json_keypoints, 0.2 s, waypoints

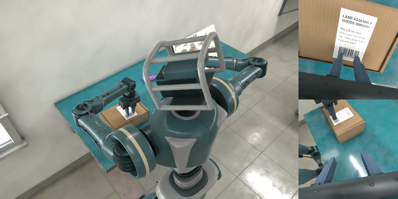R 399 -280 189, 26 64 -73, 94 -34 5, 60. L 443 -26 104, -1 1 -100, -3 -100 -1, 26. Base. Camera -338 438 1128, 56 -43 -71, -61 -79 0
{"right": {"points": [367.6, -356.7, 276.5, 361.9, -267.1, 187.4, 436.8, -293.8, 191.3]}, "left": {"points": [444.2, -27.3, 224.3, 442.8, -48.7, 104.0, 444.1, -2.3, 104.6]}, "base": [0.0, 0.0, 0.000]}

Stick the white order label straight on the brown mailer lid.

{"right": {"points": [367.7, -357.1, 275.8, 361.9, -267.1, 187.2, 436.8, -293.8, 190.9]}, "left": {"points": [444.5, -27.3, 210.1, 443.0, -55.6, 89.6, 444.4, 4.4, 90.5]}, "base": [0.1, 0.0, 0.000]}
